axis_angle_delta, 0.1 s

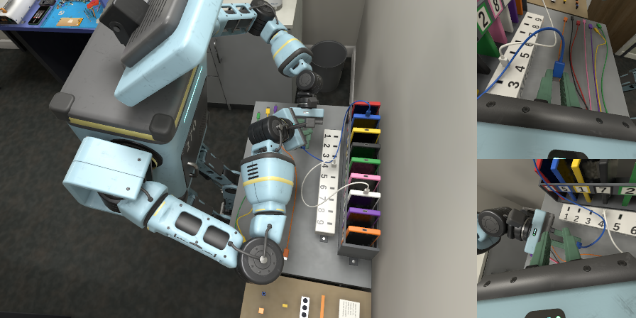R 390 87 206, 43 57 -70, 48 -80 -36, 22. L 384 93 91, 1 -87 -50, -100 0 -1, 14. Base. Camera 425 -454 1025, -23 44 -87, 97 20 -16

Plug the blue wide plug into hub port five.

right position: -1.5 -1.1 -1.5; rotation: 0.22 0.28 -0.94 9.1
left gripper: 0.0
base: 0.0 0.0 0.0
